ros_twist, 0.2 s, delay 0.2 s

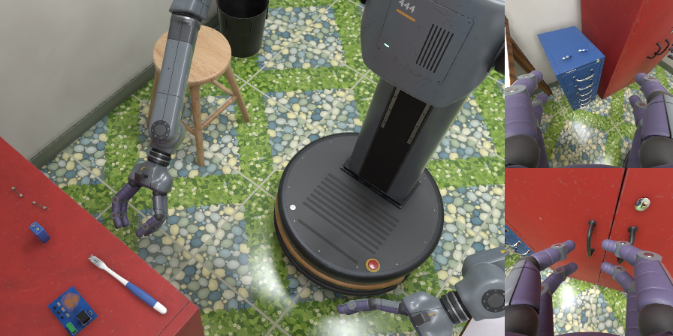R 670 -372 617, 83 24 -51, 27 -96 0, 43, tips 22 -31 176, 22 31 176, -22 31 176, -22 -31 176. L 596 264 797, 73 -43 -53, -50 -86 0, 151, tips 22 88 176, 22 -88 176, -22 -88 176, -22 88 176. Camera 936 203 1865, -42 -31 -85, -63 77 3

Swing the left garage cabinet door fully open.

right_twist: {linear: {x: 0.001, y: -0.001, z: -0.049}, angular: {x: 0.00, y: 0.00, z: 0.00}}
right_gripper: {position: 0.043}
right_thumb: {thumb_x: 0.000, thumb_y: 0.000, thumb_z: 0.000}
right_index: {index_x: 0.000, index_y: 0.000, index_z: 0.000}
right_middle: {middle_x: 0.000, middle_y: 0.000, middle_z: 0.000}
right_ring: {ring_x: 0.000, ring_y: 0.000, ring_z: 0.000}
left_twist: {linear: {x: 0.000, y: 0.002, z: -0.003}, angular: {x: 0.00, y: 0.00, z: 0.00}}
left_gripper: {position: 0.151}
left_thumb: {thumb_x: 0.000, thumb_y: 0.000, thumb_z: 0.000}
left_index: {index_x: 0.000, index_y: 0.000, index_z: 0.000}
left_middle: {middle_x: 0.000, middle_y: 0.000, middle_z: 0.000}
left_ring: {ring_x: 0.000, ring_y: 0.000, ring_z: 0.000}
